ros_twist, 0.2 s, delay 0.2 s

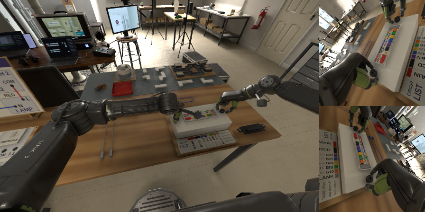R 456 -424 97, 0 1 -100, 63 78 1, 19, tips 15 23 124, 15 71 125, 6 44 74, -10 40 66, -21 40 59. L 443 -162 95, 0 0 -100, -81 58 0, 19, tips 15 -23 125, 15 -71 126, 6 -43 74, -10 -40 66, -22 -40 59. Camera 102 -16 566, 68 -11 -73, -16 -99 0

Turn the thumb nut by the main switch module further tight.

right_twist: {linear: {x: 0.003, y: 0.000, z: -0.003}, angular: {x: 0.04, y: -0.04, z: 1.72}}
right_gripper: {position: 0.019}
right_thumb: {thumb_x: 0.000, thumb_y: 0.000, thumb_z: 0.000}
right_index: {index_x: 0.000, index_y: 0.000, index_z: 0.000}
right_middle: {middle_x: 0.000, middle_y: 0.000, middle_z: 0.000}
right_ring: {ring_x: 0.000, ring_y: 0.000, ring_z: 0.000}
right_little: {little_x: 0.000, little_y: 0.000, little_z: 0.000}
left_twist: {linear: {x: 0.002, y: 0.001, z: 0.001}, angular: {x: -0.01, y: 0.00, z: 1.73}}
left_gripper: {position: 0.019}
left_thumb: {thumb_x: 0.000, thumb_y: 0.000, thumb_z: 0.000}
left_index: {index_x: 0.000, index_y: 0.000, index_z: 0.000}
left_middle: {middle_x: 0.000, middle_y: 0.000, middle_z: 0.000}
left_ring: {ring_x: 0.000, ring_y: 0.000, ring_z: 0.000}
left_little: {little_x: 0.000, little_y: 0.000, little_z: 0.000}
